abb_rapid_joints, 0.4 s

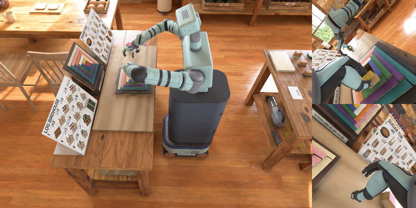R joints 40 68 -36 118 64 -92 95, 518 -299 878, 4 0 -100, 97 -24 4, 54, tips 13 6 105, 18 73 105, 3 73 105. L joints 118 38 -116 102 -51 20 142, 446 -36 905, -1 1 -100, -7 100 1, 14, tips 12 -25 104, 17 -51 105, 3 -52 105. Torso joints 218. Base. Camera 256 1052 2048, 2 -60 -80, -100 -3 -1
T_ROB_R: MoveAbsJ [40.4,67.6,-35.8,117.8,64.0,-91.7,94.9], vmax, fine, tool0;
T_ROB_R: g_MoveTo 54.5;
T_ROB_R: Set_thumb [12.6,5.7,104.5];
T_ROB_R: Set_index [18.2,72.9,104.9];
T_ROB_R: Set_middle [3.4,72.8,105.3];
T_ROB_L: MoveAbsJ [117.6,37.9,-116.5,101.9,-50.9,19.9,141.8], vmax, fine, tool0;
T_ROB_L: g_MoveTo 14.4;
T_ROB_L: Set_thumb [12.0,-24.7,104.2];
T_ROB_L: Set_index [16.9,-51.1,105.5];
T_ROB_L: Set_middle [3.0,-52.3,105.4];
Set_torso [217.7];
Set_base [0.0,0.0,0.0];

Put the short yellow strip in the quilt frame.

T_ROB_R: MoveAbsJ [34.7,76.7,-29.9,104.9,68.3,-77.6,82.0], vmax, fine, tool0;
T_ROB_R: g_MoveTo 54.1;
T_ROB_R: Set_thumb [12.7,5.7,104.5];
T_ROB_R: Set_index [18.1,72.9,104.9];
T_ROB_R: Set_middle [3.4,72.6,105.3];
T_ROB_L: MoveAbsJ [115.2,26.1,-111.2,88.4,-49.2,25.4,138.3], vmax, fine, tool0;
T_ROB_L: g_MoveTo 0.5;
T_ROB_L: Set_thumb [13.8,-42.6,98.1];
T_ROB_L: Set_index [16.6,-38.0,100.5];
T_ROB_L: Set_middle [3.4,-47.6,103.2];
Set_base [0.2,0.1,0.0];
